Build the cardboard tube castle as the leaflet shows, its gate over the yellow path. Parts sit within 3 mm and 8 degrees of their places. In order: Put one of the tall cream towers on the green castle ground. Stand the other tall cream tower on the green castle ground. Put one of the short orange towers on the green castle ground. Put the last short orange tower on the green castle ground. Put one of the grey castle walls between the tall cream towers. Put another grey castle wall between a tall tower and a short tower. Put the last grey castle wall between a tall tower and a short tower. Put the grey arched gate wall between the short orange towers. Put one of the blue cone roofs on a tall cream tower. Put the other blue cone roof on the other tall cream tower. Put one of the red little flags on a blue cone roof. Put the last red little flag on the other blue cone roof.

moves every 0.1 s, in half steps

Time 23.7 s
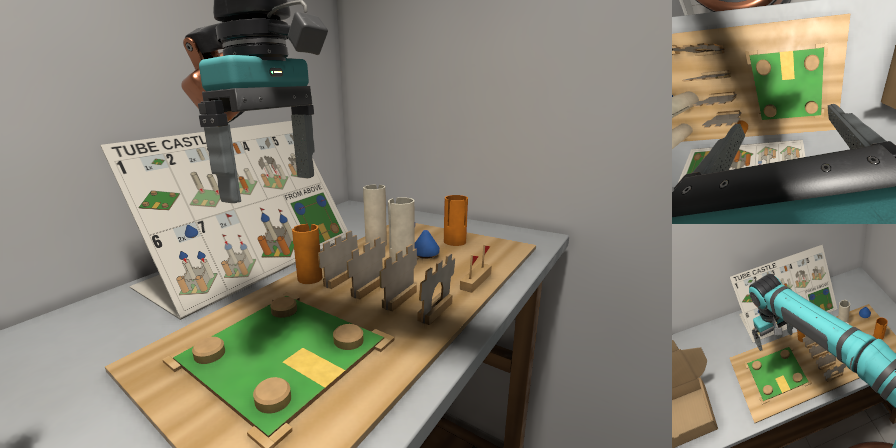C518 R480522354500600500445500417110

R502498499500500500460
R506498504
R513498512
R531502537
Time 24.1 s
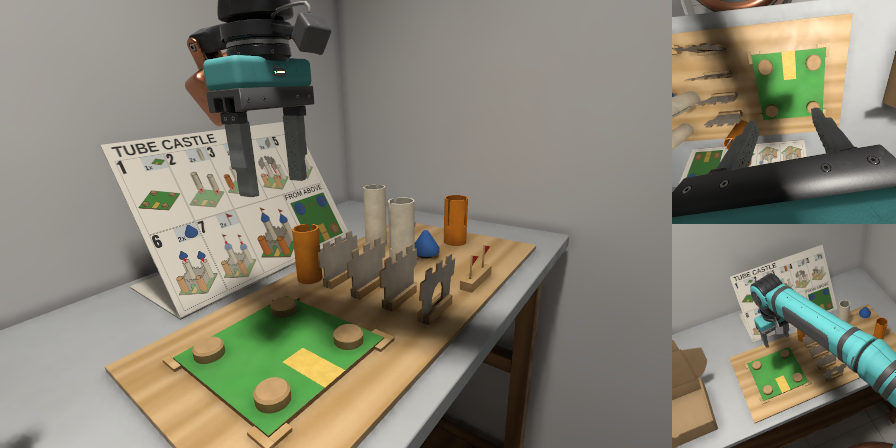C518 R481522355500600500445500417070

R555508567
R577518595
R592528613
R599536621
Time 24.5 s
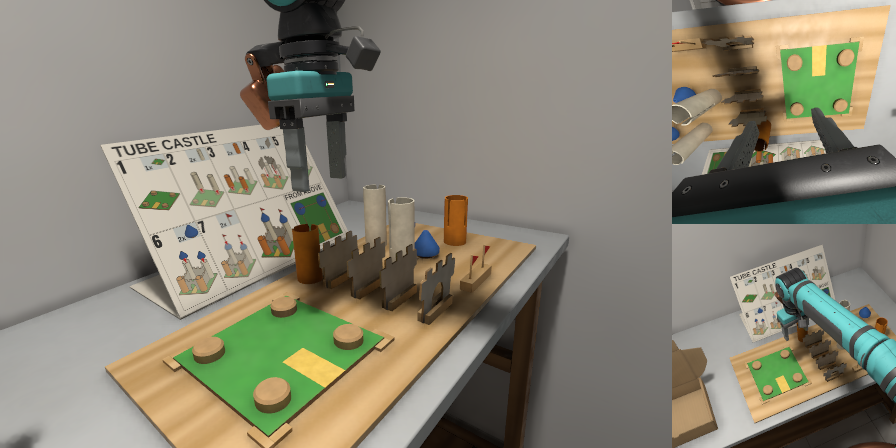C518 R495526373500600499445499417070

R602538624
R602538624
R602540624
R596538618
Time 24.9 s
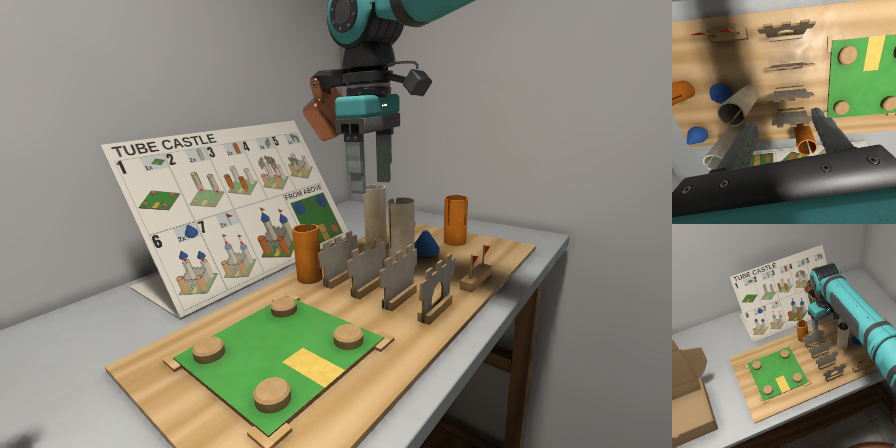C518 R511533393500600499445499417070

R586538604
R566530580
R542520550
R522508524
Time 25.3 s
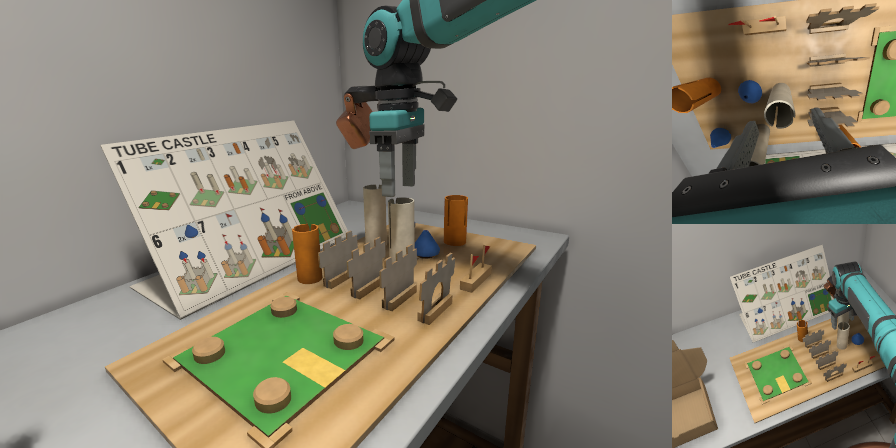C518 R524539409500600499445499417070

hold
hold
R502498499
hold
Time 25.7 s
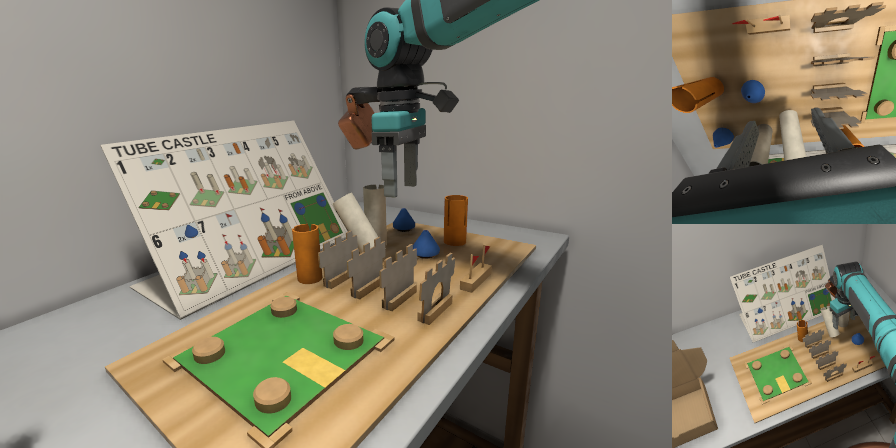C518 R525539410500600500445500417070

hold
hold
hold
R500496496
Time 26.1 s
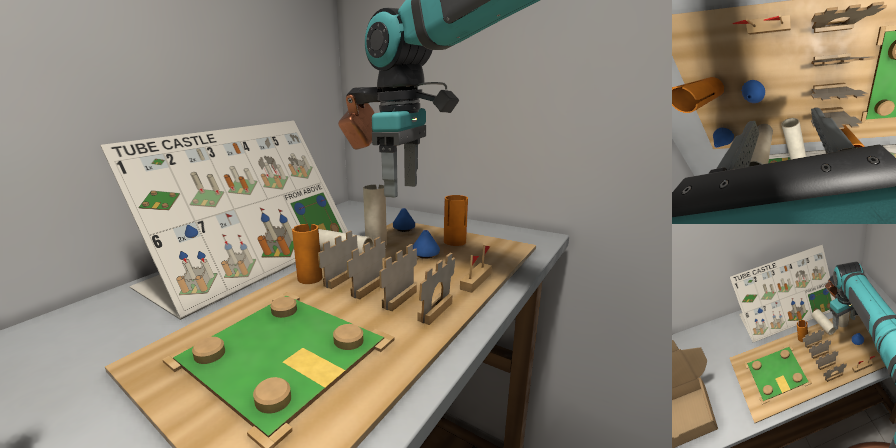C518 R525539410500600500445500417070

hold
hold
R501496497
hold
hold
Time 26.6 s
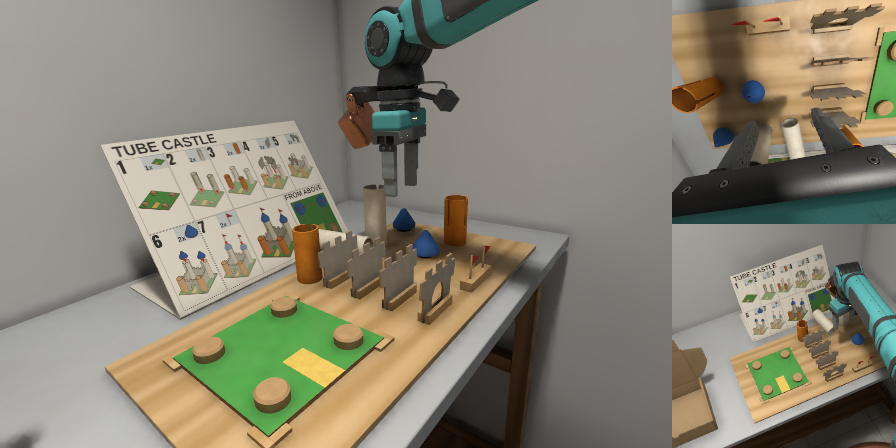C518 R525539409500600500445500417070

R499498503500494500500
R497498510500486500500
R493498526500470500500
R490498540500452500500
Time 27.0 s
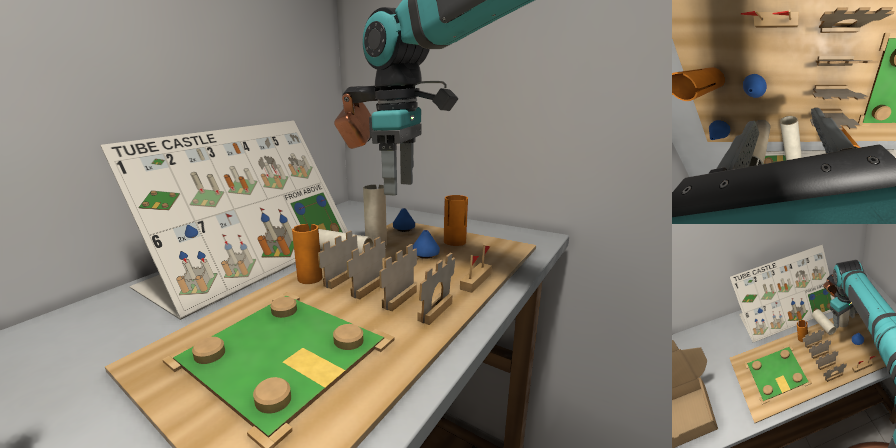C518 R524539411500600500452500412070

R486500552500436500500
R482498560500426500500
R481498563500422500500
R479498563501422502500
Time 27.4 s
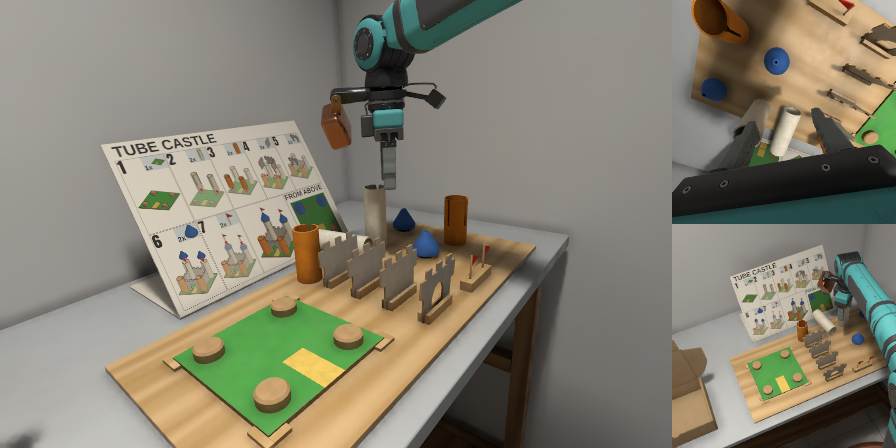C518 R520539423500600500500500400070

R481498563501422502500
R483498562500422500500
R483498558500428500500
R484498549500438500500
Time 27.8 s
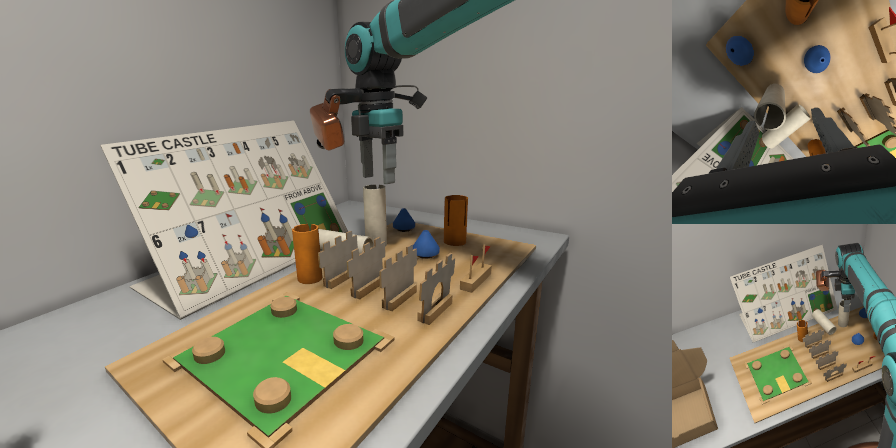C518 R517539434500600500542500409070

R490498531500458500500
R494498517502476499500
R498498505502490499500
R500496500
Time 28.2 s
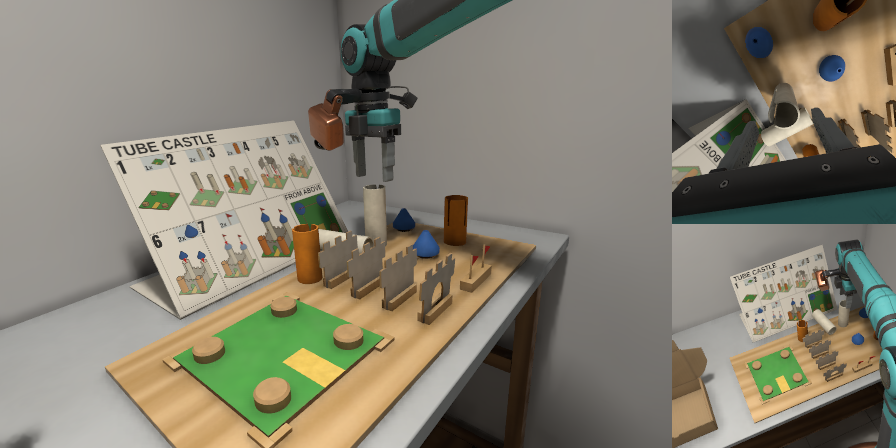C518 R516539439500600500559500420070

hold
hold
R501504497
R501514497
R501530497
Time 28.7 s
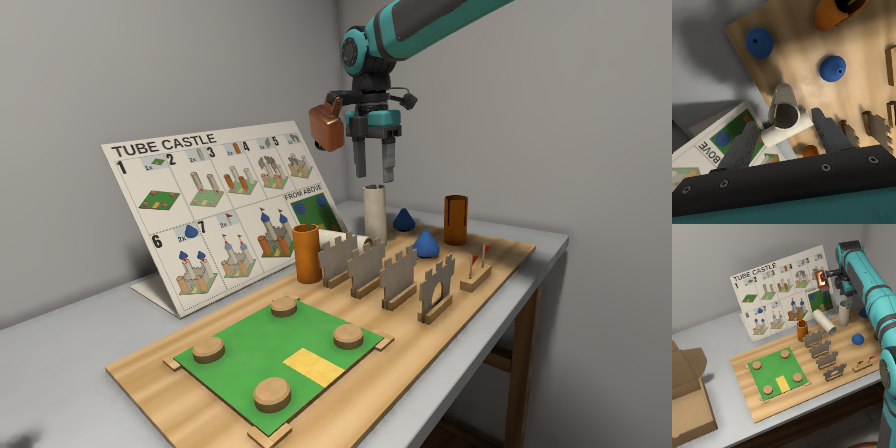C518 R516540439500600500559500419070

R499544498
R499548498
R499542498
R501528497
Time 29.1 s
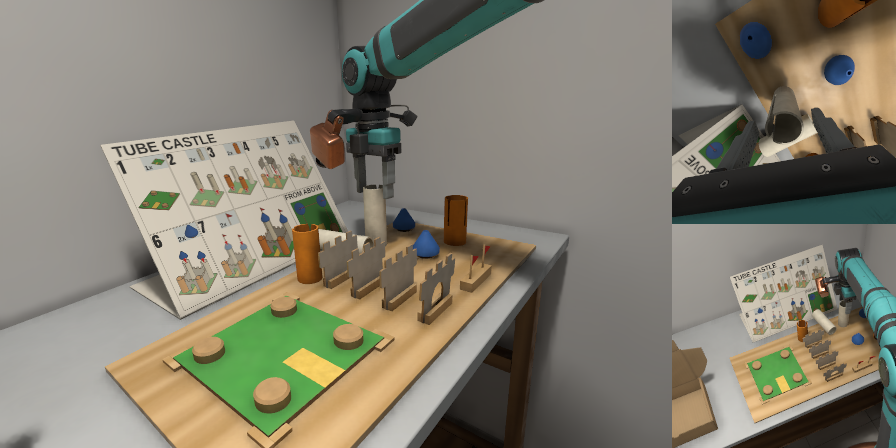C518 R516549439500600500559500419070

R501514497500500500472
hold
hold
hold
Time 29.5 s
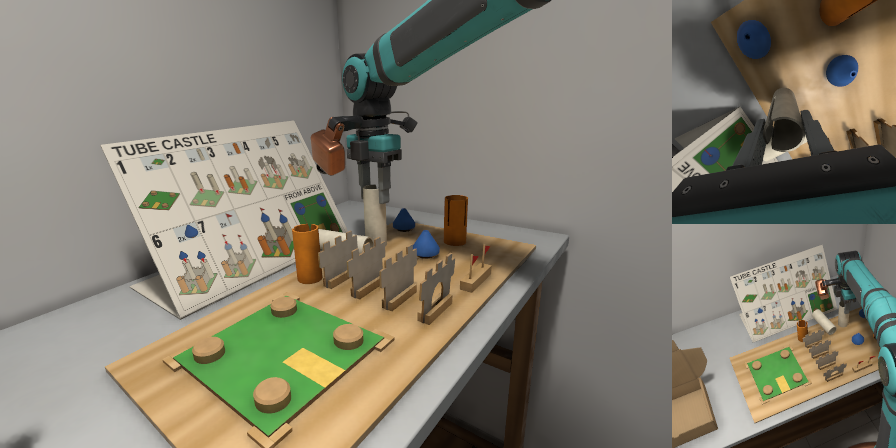C518 R516551439500600500559500419044

hold
R501486497
R498470494
R492438486501506502500
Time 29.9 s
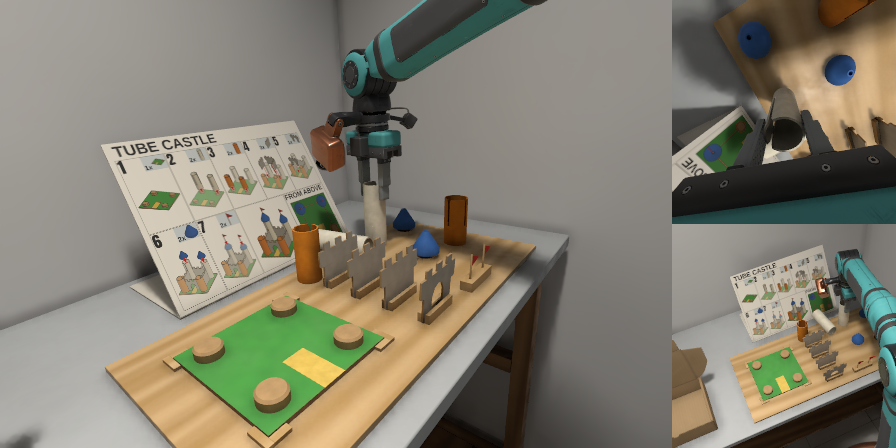C518 R516549439500600500559500419044

R482410470501516502500
R461390442500534500500
R442390413500552500500
R427408393500564500500
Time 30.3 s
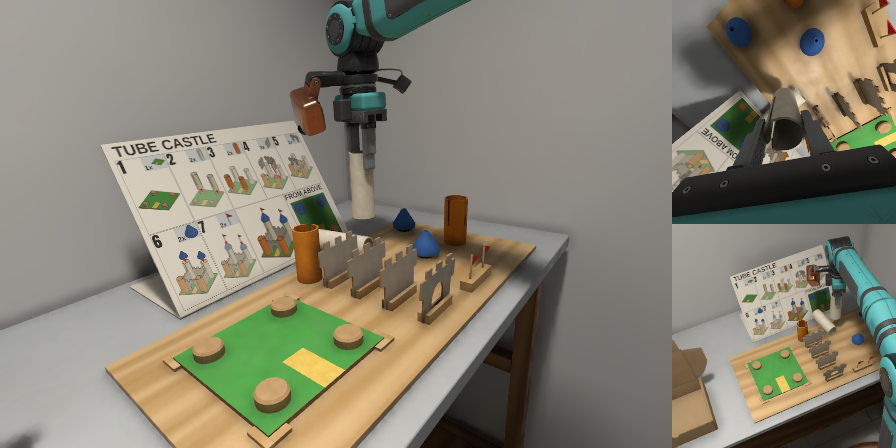C518 R510532430500600500543500410044

R421432382500570500500
R418462379500572500500
R416482380500572500500
R418494379498572501500
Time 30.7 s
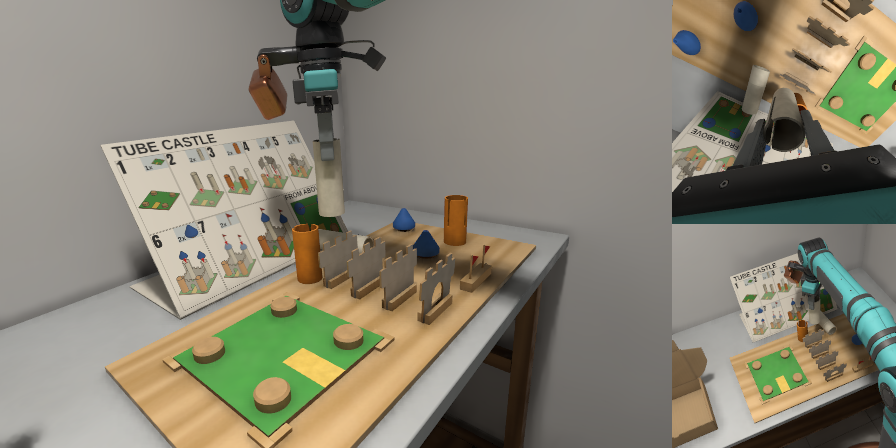C518 R495523409501600501499501400044

R418498379499572503500
R418500379499572503500
R418504379501572502500
R418516379500574500500
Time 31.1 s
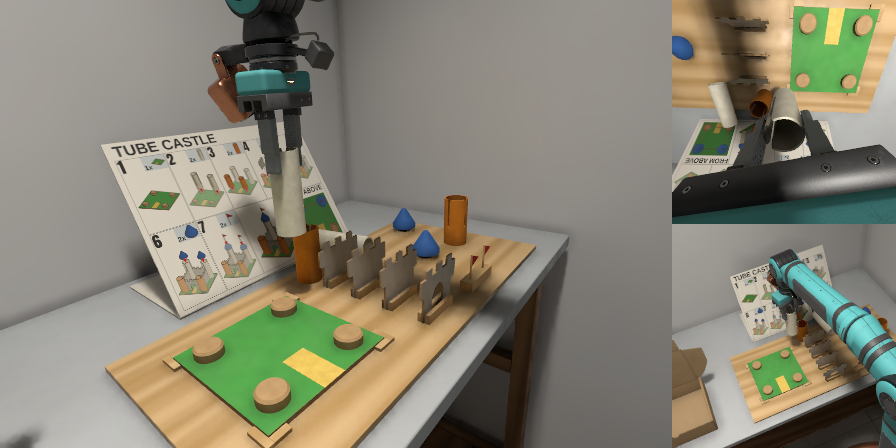C518 R478523384500600501450501413044

R418532379498574501500
R416554380498574501500
R419572383498572501500
R425580392498566501500
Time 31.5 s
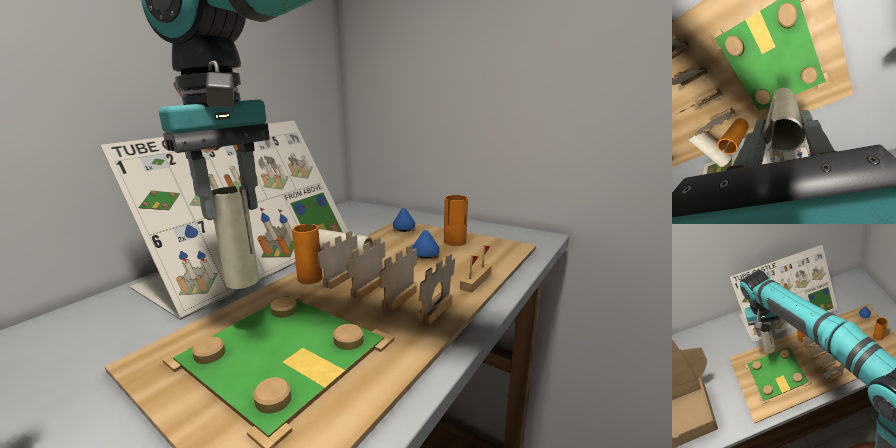C518 R462534363501600500417501445044

R437574406499556503500
R458556435501538502500
R475536462500522500500
R490516485498510501500
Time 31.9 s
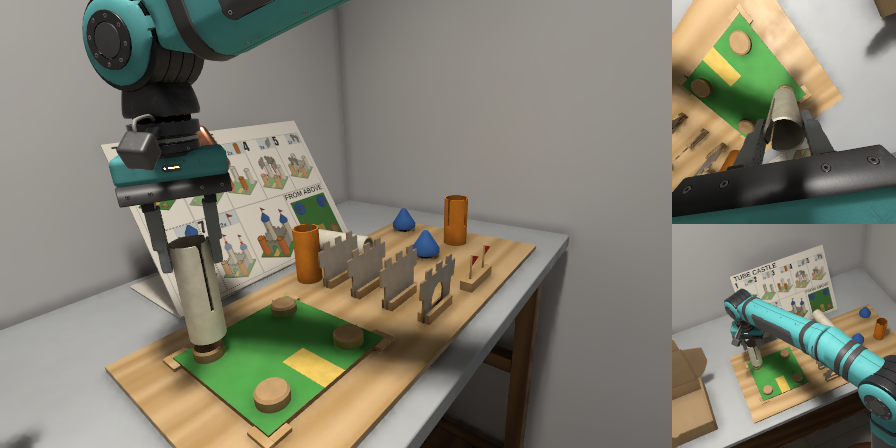C518 R454543352501600501406501465044

hold
hold
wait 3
R503498501
hold
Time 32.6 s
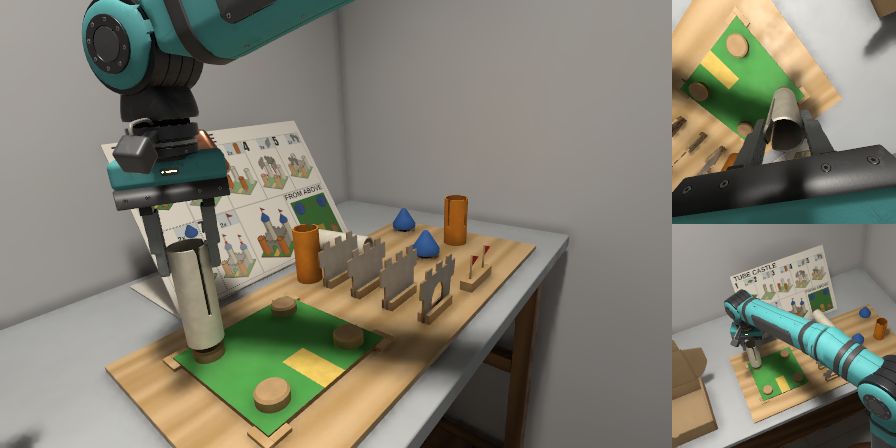C518 R454544351500600500406500466044

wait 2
R504500499
R504504499500502500500
R504510499
R502516499
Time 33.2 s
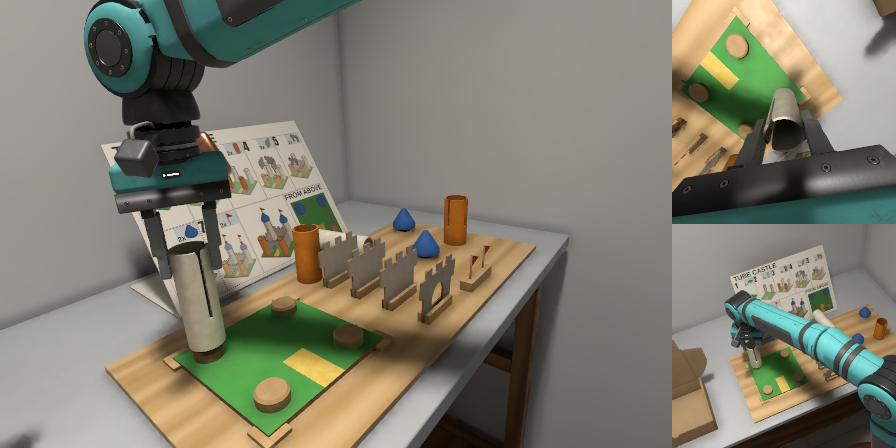C518 R454545351500600500406500467044

R502520499
R502522499
R502516499
R502508499
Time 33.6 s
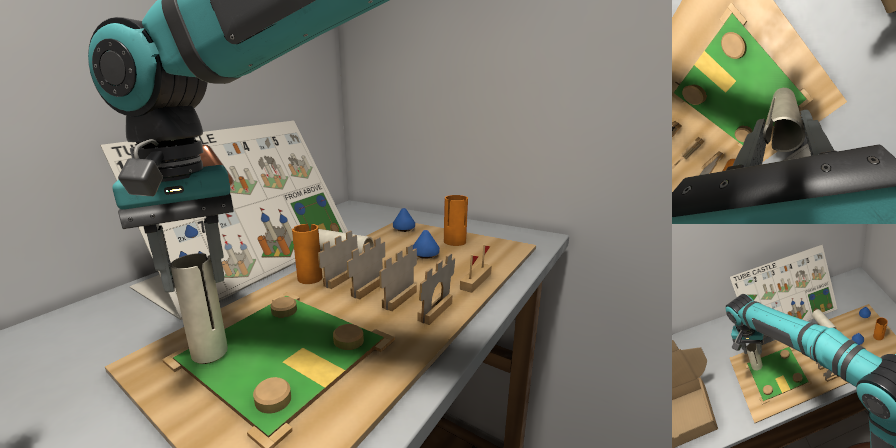C518 R454549351500600500406500467044

hold
hold
hold
R503498501500500500516
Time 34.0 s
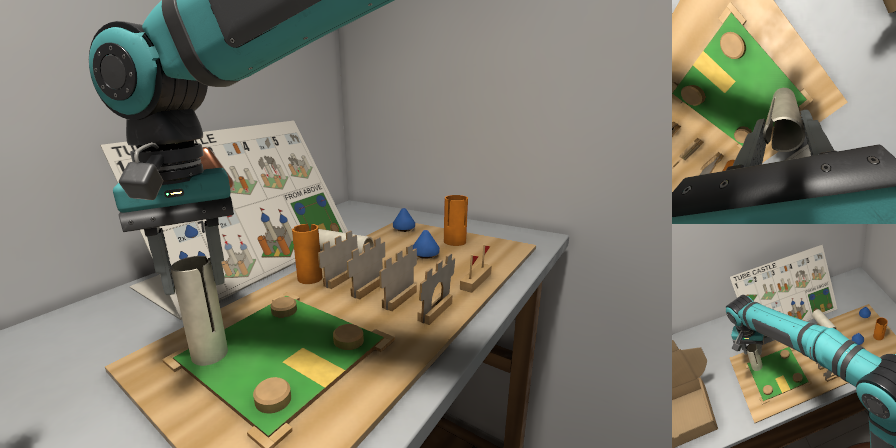C518 R454549351500600500406500467044

hold
hold
hold
R502490499
R502476499
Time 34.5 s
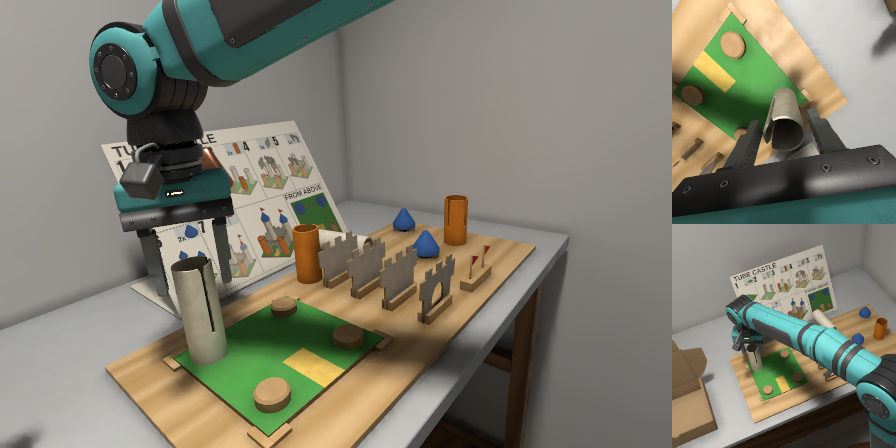C518 R454549351500600500406500467060

R502456499
R502438499
R505438507503498501510
R512456521503496501500
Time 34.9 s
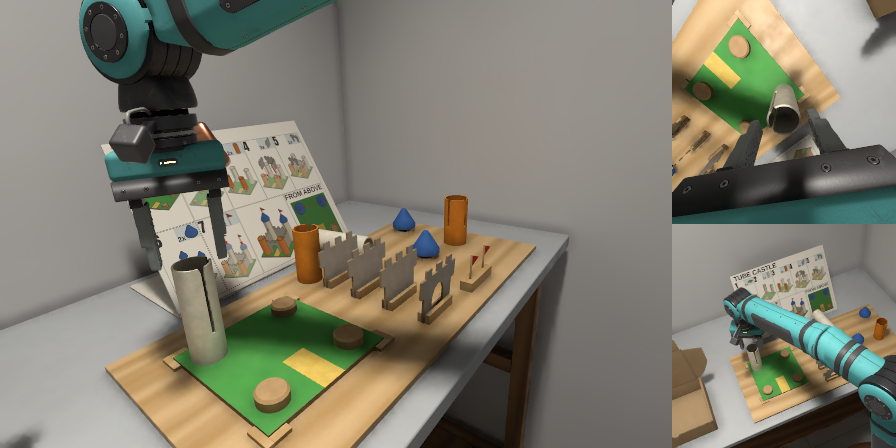C518 R454541351500600500406500467060

R526478546505490502500
R543492576508482503500
R556496598510478505500
R564498613511474507500
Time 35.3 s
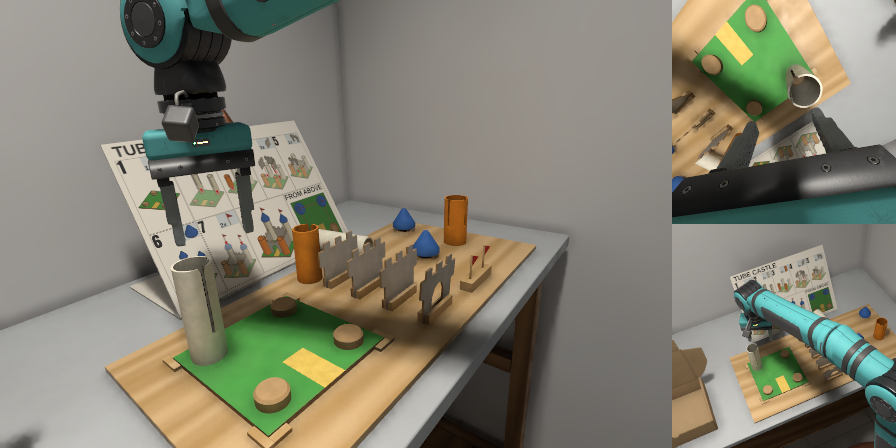C518 R461538363498600504409500458070

R565498616513474506500
R566498618514472508500
R566496618514472508500
R569498619512472508500
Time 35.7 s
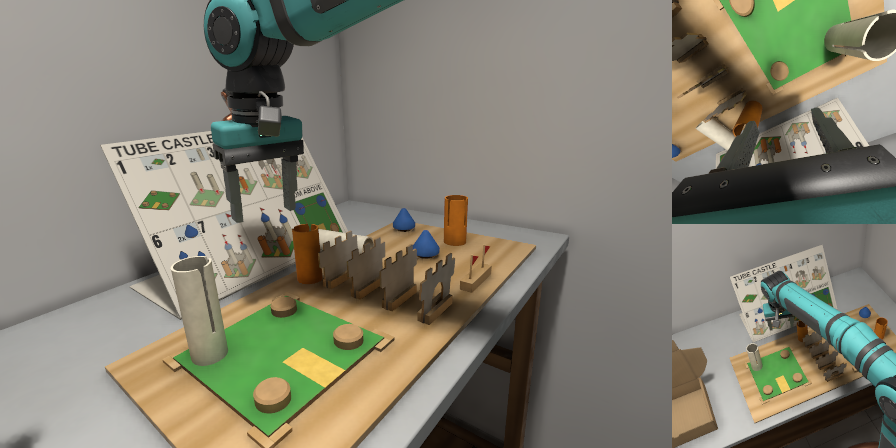C518 R472538385492599510418499443070

R567498620512472508500
R566498618512472508500
R563506617512474510500
R565520616512474510500
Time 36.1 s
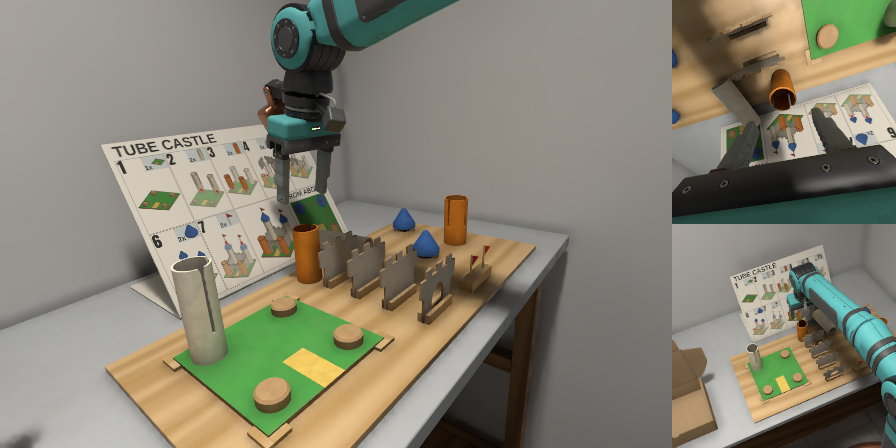C518 R484538406484598515429499429070

R562546613510474509500
R559574604510476509500
R546594583507480508500
R531598554507488506500
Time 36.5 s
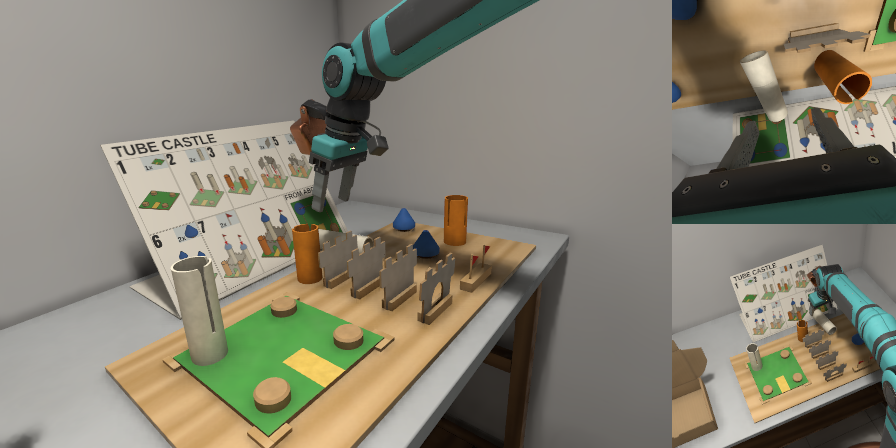C518 R495550425476596517441499419070

R518584530503494503500
R508558510
R503530501
R502510499502500499500
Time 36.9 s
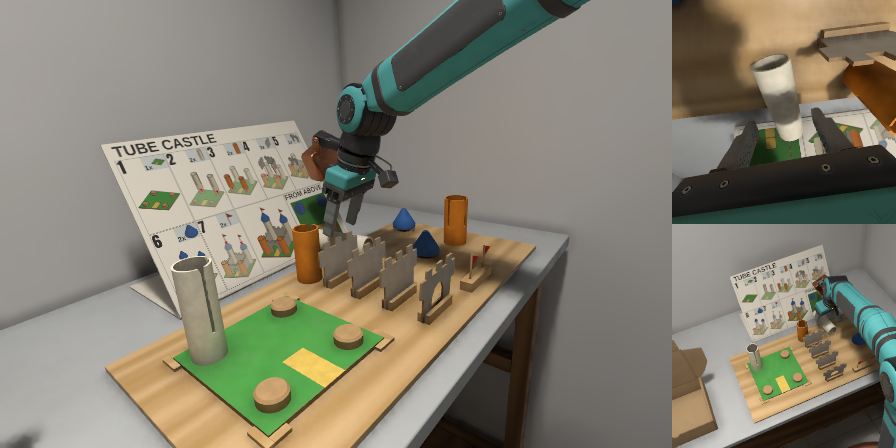C518 R497562429474595517443499418070

hold
R501498497
hold
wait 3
R499498496
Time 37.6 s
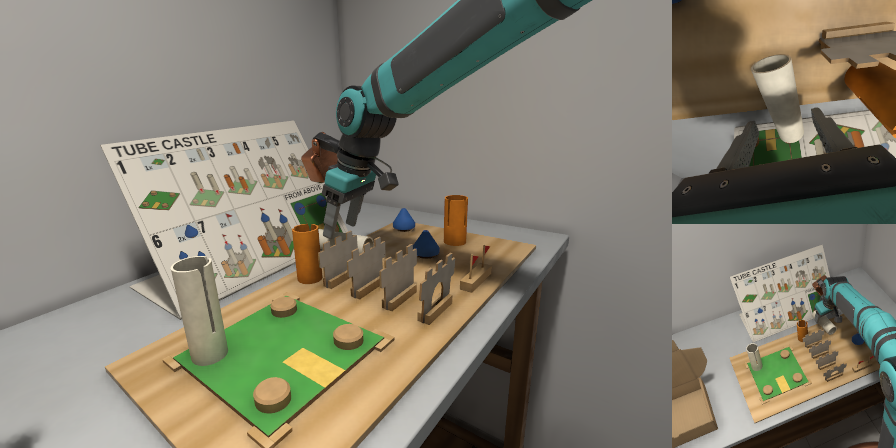C518 R497563429475595518443500418070

hold
hold
hold
R501502497
R499510498
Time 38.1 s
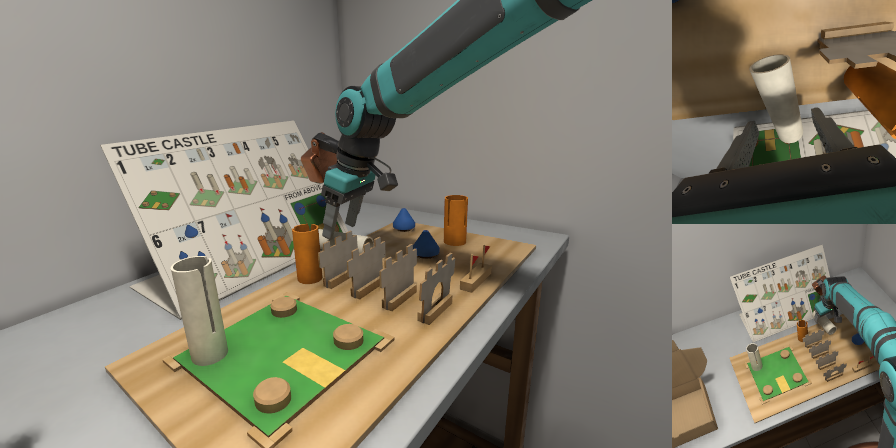C518 R497563429475595518443500418070

R499526498
R499538498
R501540497
R501534497
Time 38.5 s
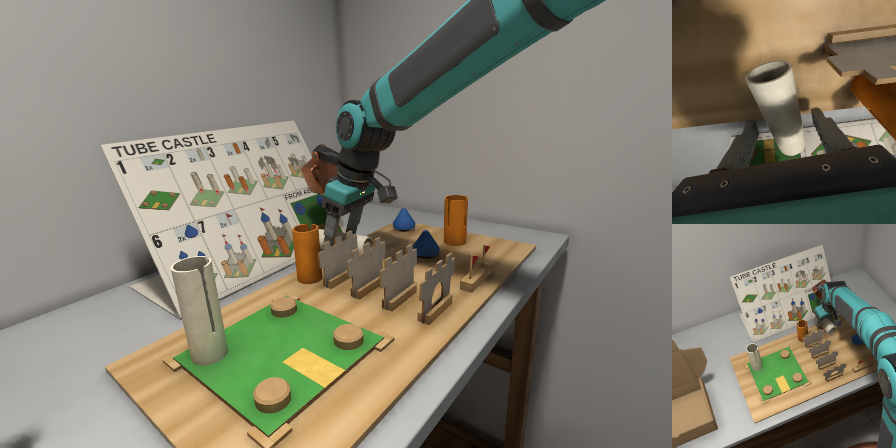C518 R496569429475595517443500418070

R501522497
R501512497500500500472
R502504499
hold
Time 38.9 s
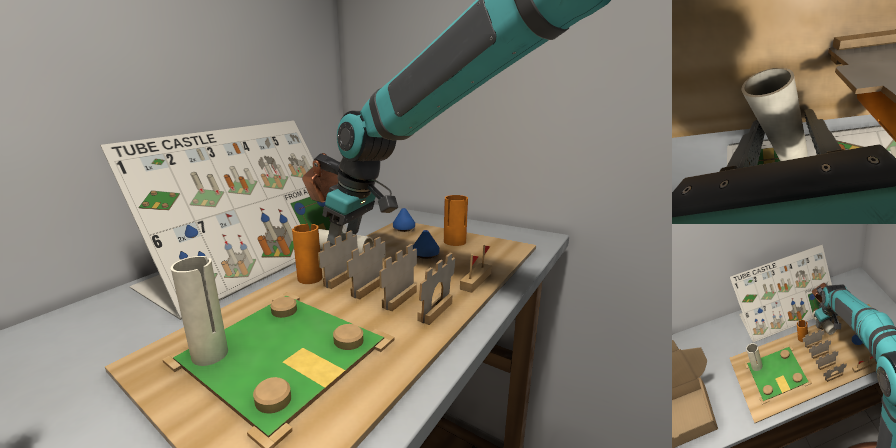C518 R497572429475595517443500418044

hold
R499496498
R499484498
R499466498
R501448497
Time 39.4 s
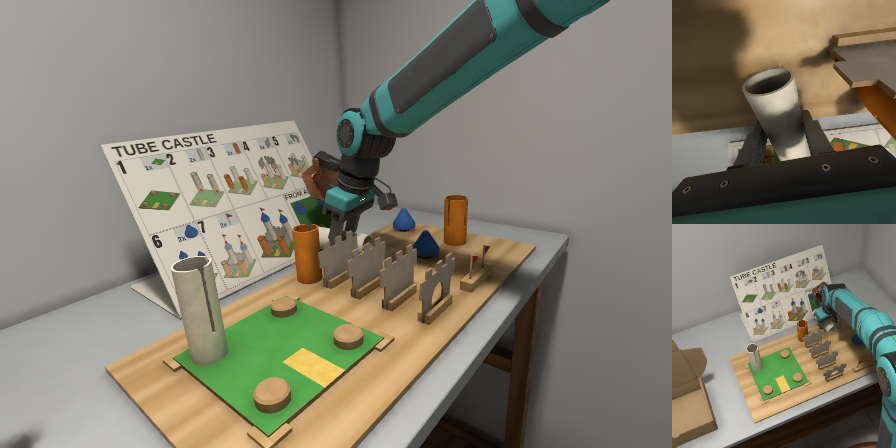C518 R496570429475595517443500418044

R504440499500502500500
R511452502500512500500
R521472505500526500500
R536492510500546500500
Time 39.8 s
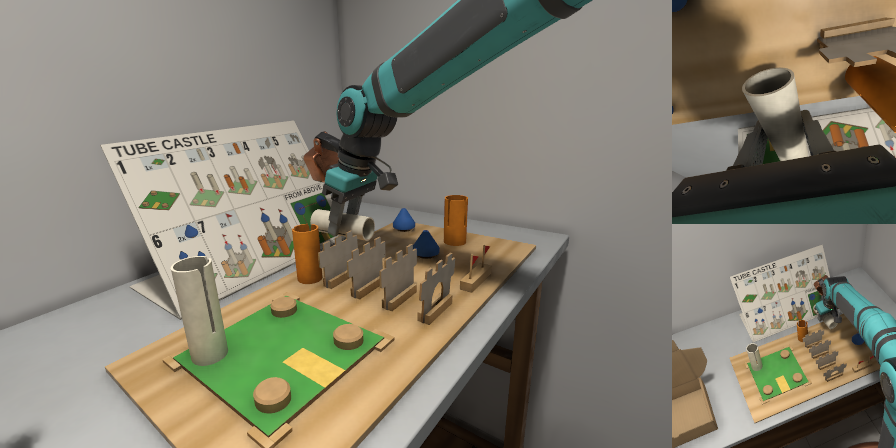C518 R498562430476595519438500422044

R549500516500562500500
R558508519500574500500
R562514517502578499500
R564518516502580499500
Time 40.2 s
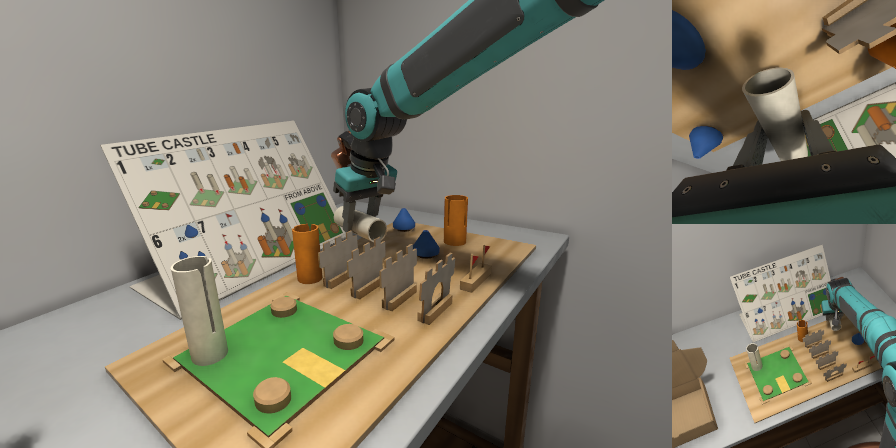C518 R508564433486595527411499455044

R563522515502578499500
R559522514502572499500
R549522511502562499500
R535516508499544498500
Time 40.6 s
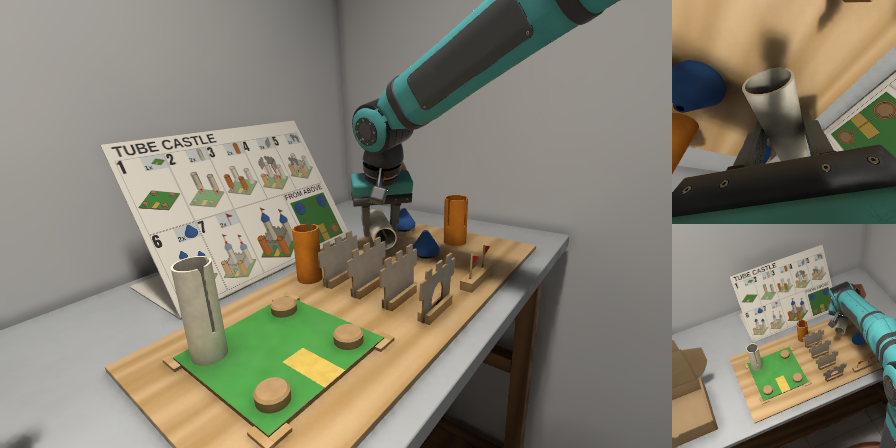C518 R517567435498595531400499495044

R520508503499526498500
R509502501
hold
hold
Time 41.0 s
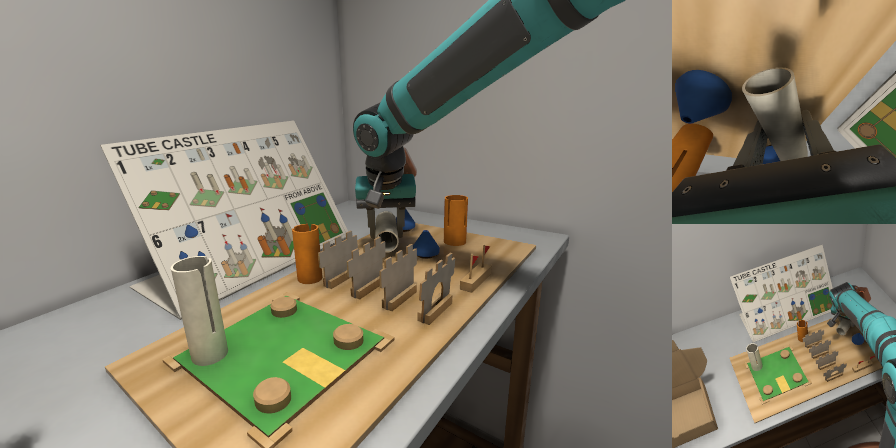C518 R521569436503595531401500511044

hold
R501500497
R501502497
R501508497
R501512497
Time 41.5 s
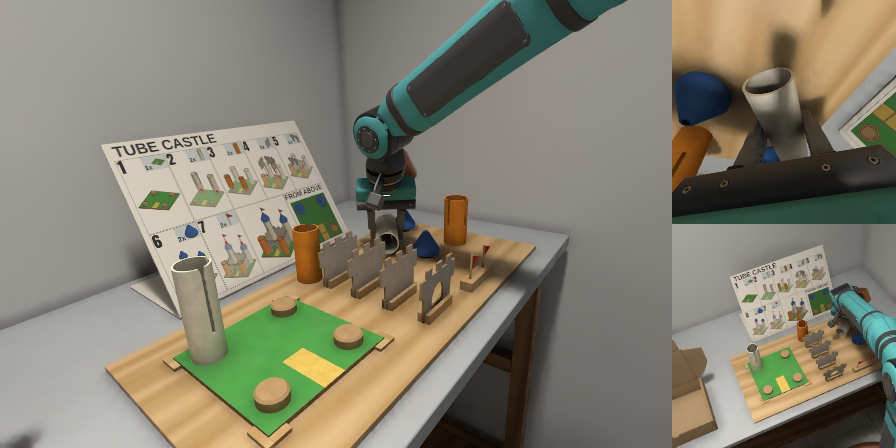C518 R521571436503595531401500511044

R501510497
R499506498500500500512
hold
hold
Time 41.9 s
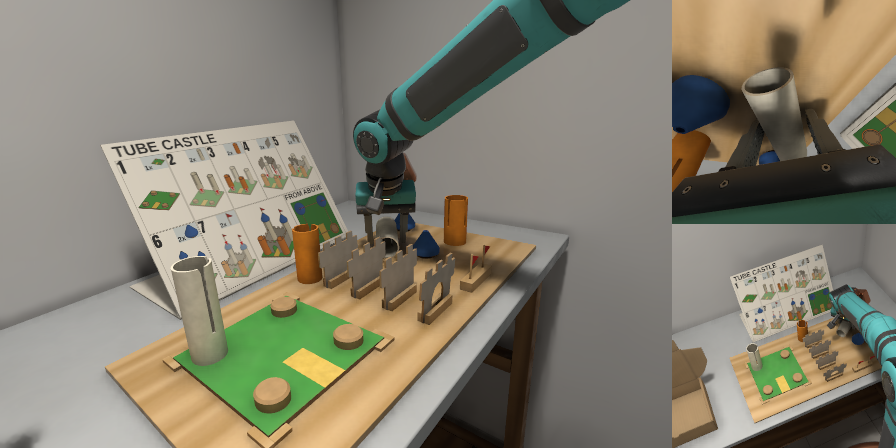C518 R521572436503595530401500511056

R502498499
hold
R502498499498500501500
R500498500494500500500
R501498504484500502500
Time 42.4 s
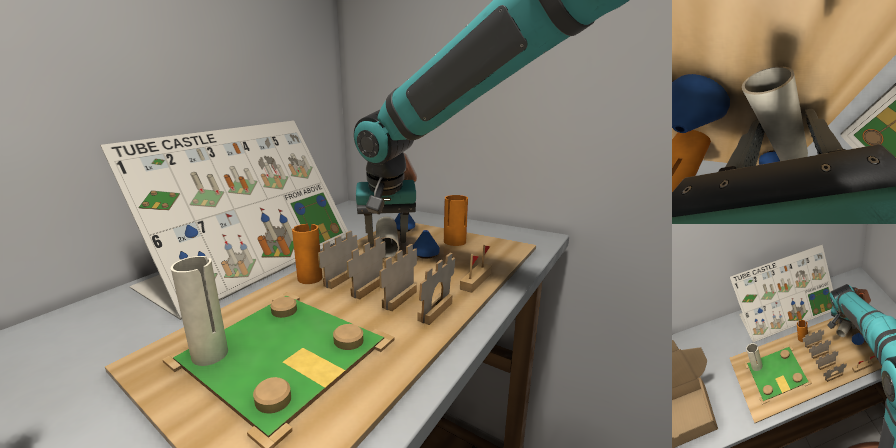C518 R521572437503596529401500511056

R500498506472500504500
R501498508463500505500
R502498510457500505500
R502498510456500504500
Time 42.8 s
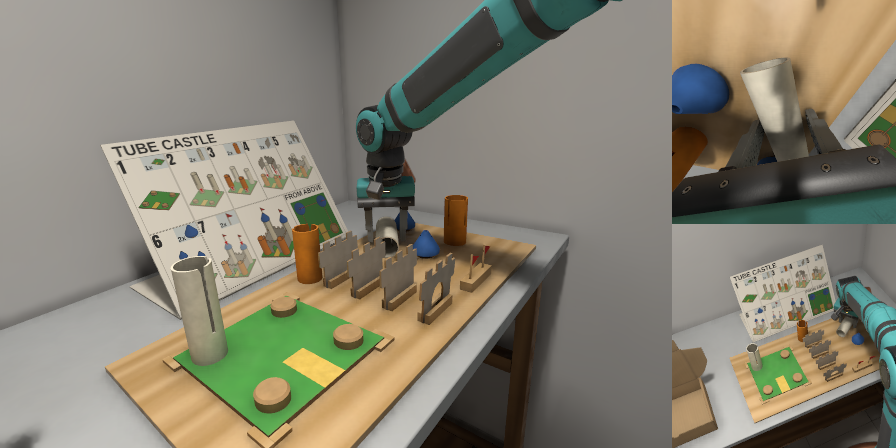C518 R521573438501600509401500511056

R502498510455500504500
R502496510455500504500
R502496512455500504500
R502496510456500504500
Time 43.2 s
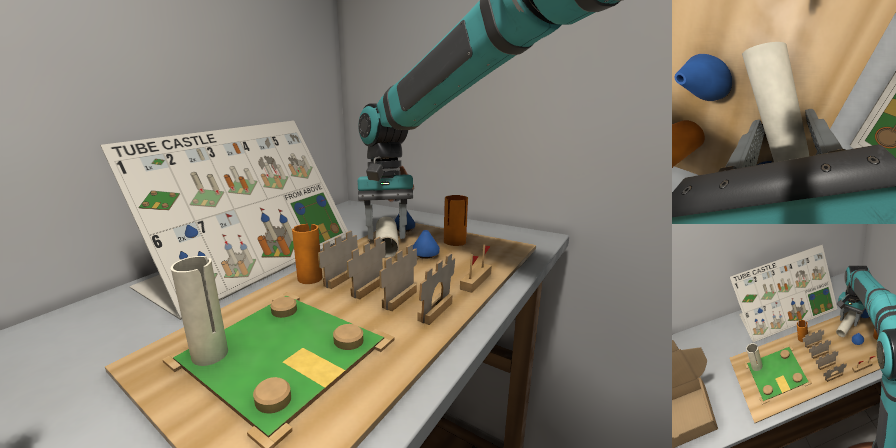C518 R521572441498598480401500511056

R504496509457500505500
R503496507459500505500
R503496507465500505500
R500496506475500503500
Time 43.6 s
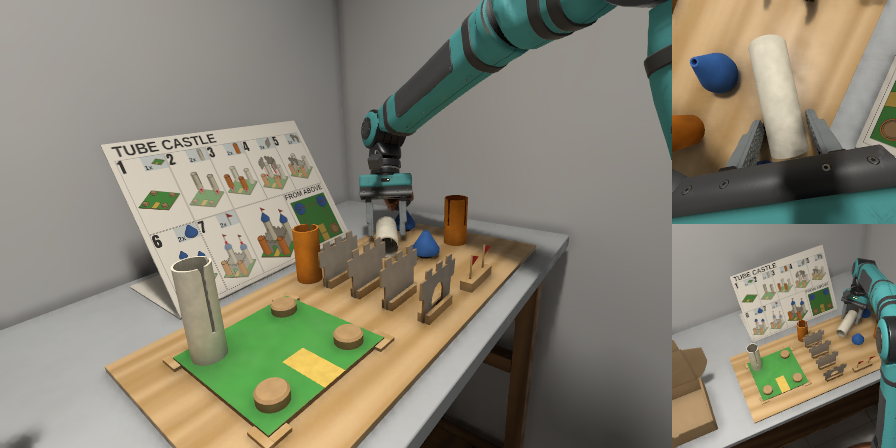C518 R522572443495590456401500511056

R501496502485500501500
hold
hold
hold
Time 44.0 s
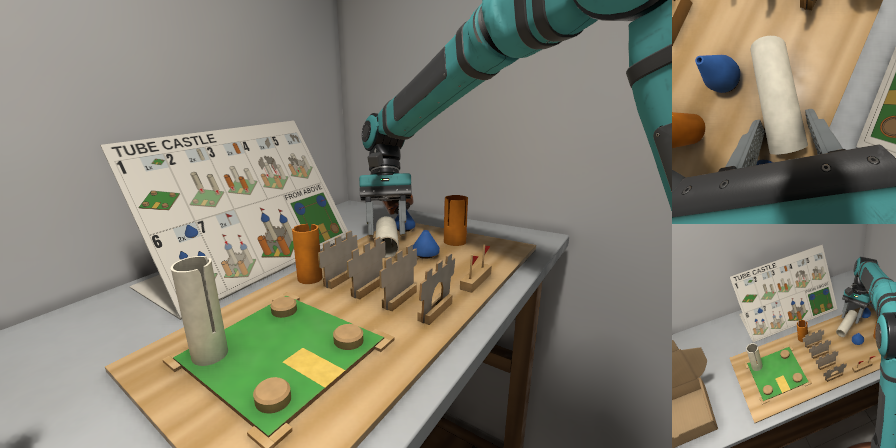C518 R522572443494587450401500511056

R501498497500500500486
hold
hold
hold
R499494498
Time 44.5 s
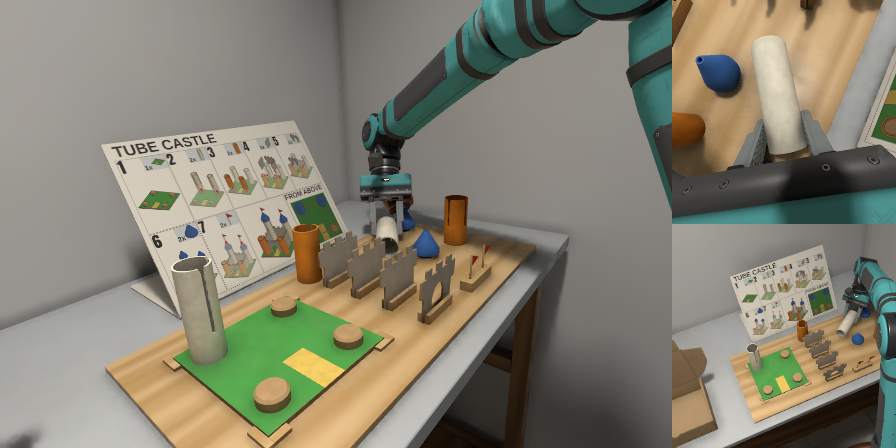C518 R522572443494586450401500511043

R499484498
R500466500504500499500
R502444499510500498500
R500426500521500499500
